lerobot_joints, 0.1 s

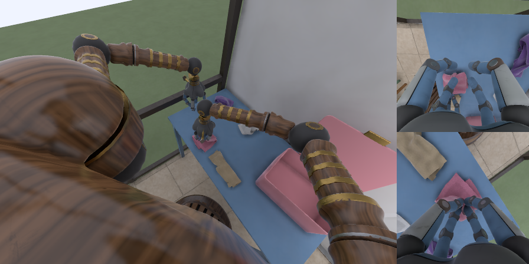R joints -11 71 -101 82 72 -76 22, 486 282 884, 0 1 -100, 28 96 1, 4, tips 0 -11 181, 16 2 181, 0 13 180, -12 -2 182. L joints 68 89 -112 104 83 -69 -117, 620 443 969, 0 0 -100, 90 43 0, 44, tips 0 31 179, 32 0 179, 0 -32 179, -32 0 179. Torso joints 459. Base. Head 35 58. Camera 94 45 1685, 43 30 -85, 57 -82 0
{"right_j1.pos": -10.6, "right_j2.pos": 70.5, "right_j3.pos": -101.0, "right_j4.pos": 81.6, "right_j5.pos": 71.5, "right_j6.pos": -76.4, "right_j7.pos": 22.2, "right_grip.pos": 2, "right_thumb_x.pos": 0.0, "right_thumb_y.pos": -10.6, "right_thumb_z.pos": 180.6, "right_index_x.pos": 15.9, "right_index_y.pos": 1.6, "right_index_z.pos": 180.9, "right_middle_x.pos": 0.2, "right_middle_y.pos": 12.9, "right_middle_z.pos": 179.8, "right_ring_x.pos": -11.9, "right_ring_y.pos": -1.8, "right_ring_z.pos": 181.8, "left_j1.pos": 67.6, "left_j2.pos": 88.8, "left_j3.pos": -112.0, "left_j4.pos": 103.7, "left_j5.pos": 83.1, "left_j6.pos": -69.0, "left_j7.pos": -117.1, "left_grip.pos": 22, "left_thumb_x.pos": 0.0, "left_thumb_y.pos": 31.5, "left_thumb_z.pos": 179.1, "left_index_x.pos": 31.6, "left_index_y.pos": -0.3, "left_index_z.pos": 179.4, "left_middle_x.pos": -0.1, "left_middle_y.pos": -32.0, "left_middle_z.pos": 179.0, "left_ring_x.pos": -31.7, "left_ring_y.pos": -0.3, "left_ring_z.pos": 179.3, "t1.pos": 458.8, "forward.pos": 0.0, "left.pos": 0.0, "turn_left.pos": 0.0, "pan.pos": 35.1, "tilt.pos": 58.0}

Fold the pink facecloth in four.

{"right_j1.pos": -10.6, "right_j2.pos": 70.9, "right_j3.pos": -100.7, "right_j4.pos": 81.7, "right_j5.pos": 72.0, "right_j6.pos": -76.9, "right_j7.pos": 21.2, "right_grip.pos": 0, "right_thumb_x.pos": 0.0, "right_thumb_y.pos": 1.1, "right_thumb_z.pos": 174.4, "right_index_x.pos": 0.0, "right_index_y.pos": 0.1, "right_index_z.pos": 172.5, "right_middle_x.pos": 0.3, "right_middle_y.pos": -1.9, "right_middle_z.pos": 171.9, "right_ring_x.pos": 5.6, "right_ring_y.pos": -0.3, "right_ring_z.pos": 171.4, "left_j1.pos": 67.6, "left_j2.pos": 88.9, "left_j3.pos": -112.0, "left_j4.pos": 103.7, "left_j5.pos": 83.1, "left_j6.pos": -69.0, "left_j7.pos": -117.1, "left_grip.pos": 22, "left_thumb_x.pos": 0.0, "left_thumb_y.pos": 31.6, "left_thumb_z.pos": 179.1, "left_index_x.pos": 31.0, "left_index_y.pos": -0.2, "left_index_z.pos": 180.2, "left_middle_x.pos": -0.2, "left_middle_y.pos": -32.1, "left_middle_z.pos": 179.0, "left_ring_x.pos": -31.8, "left_ring_y.pos": -0.3, "left_ring_z.pos": 179.2, "t1.pos": 458.8, "forward.pos": 0.2, "left.pos": 0.0, "turn_left.pos": 0.0, "pan.pos": 35.0, "tilt.pos": 58.0}
